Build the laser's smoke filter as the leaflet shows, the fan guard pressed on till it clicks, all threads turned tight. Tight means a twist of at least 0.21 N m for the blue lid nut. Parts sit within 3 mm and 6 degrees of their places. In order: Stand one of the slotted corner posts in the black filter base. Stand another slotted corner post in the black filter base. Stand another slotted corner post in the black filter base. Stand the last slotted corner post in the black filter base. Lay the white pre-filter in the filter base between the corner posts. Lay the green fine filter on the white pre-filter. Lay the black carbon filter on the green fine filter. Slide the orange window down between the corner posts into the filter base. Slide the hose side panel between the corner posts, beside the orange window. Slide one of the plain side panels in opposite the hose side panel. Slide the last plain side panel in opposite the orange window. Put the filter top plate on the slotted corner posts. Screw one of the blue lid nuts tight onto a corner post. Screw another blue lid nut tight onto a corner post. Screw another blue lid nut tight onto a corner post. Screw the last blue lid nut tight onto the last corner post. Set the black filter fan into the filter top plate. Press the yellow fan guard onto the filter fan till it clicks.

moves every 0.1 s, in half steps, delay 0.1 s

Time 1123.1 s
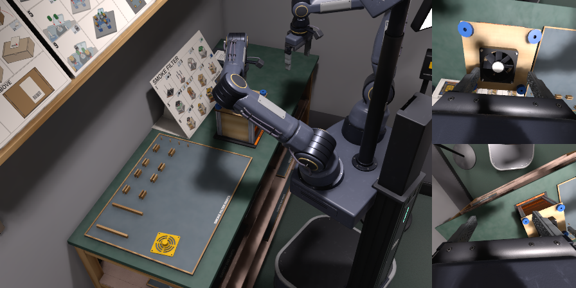C544 R565758620500600500431500428110e642690611 L505782607500600500461500408094e500720526

L454522397500498500500e499488405
L454526397500496500489e506490409
L454528397e511490410
L454530397499496498496e517490416
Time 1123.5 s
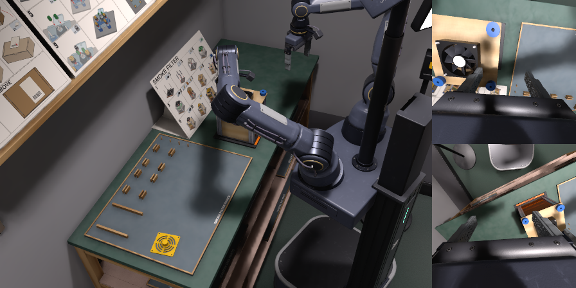C544 R564758620500600500431500428110e642690611 L493788583500600501463500407080e500717506

L454528400e520492423
L454528400498498501496e525494428
L453526398498498501500e528494433
L454526397500496500496e530494437
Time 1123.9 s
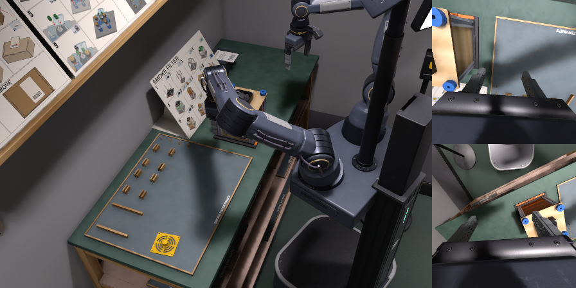C544 R564759620500600500431500428110e642690611 L484793565500600500464500407072e505715490

L454528397500496500500e528498442
L455528399498496501496e526502447
L454528400e525504453
L453528398500498500496e521506455
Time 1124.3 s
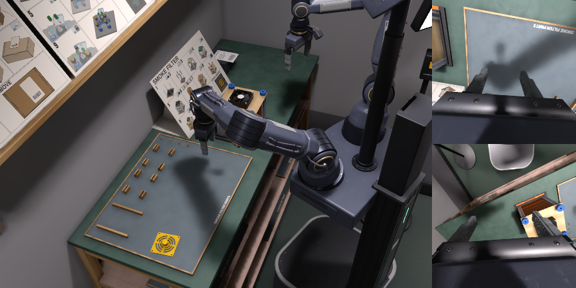C544 R564759620500600500431500428110e642690611 L474800544500600500467500406064e511716478

L454526400500498500500e519510458
L455526399498496501496e515516460
L455528399e512520462
L456528401500498500496e506522465
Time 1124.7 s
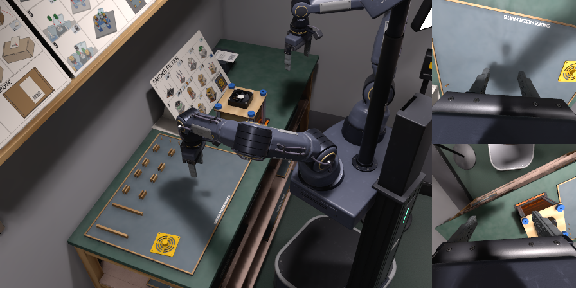C544 R564759619500600500431500428110e642690611 L463805523500600500468500405056e514719470

L454528397500496500500e504526464
L453528398499496503496e500532466
L454528400499496503500e497536470
L455528399498498501496e495540473
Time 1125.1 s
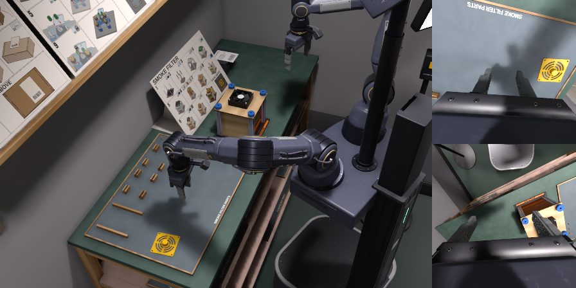C544 R564758619500600500431500428110e642690611 L453812502500600500470500404048e514725462

L455526399500498500500e491542475
L454526400500496500496e490546476
L457526403e487546480
L460528412498498501500e485548485
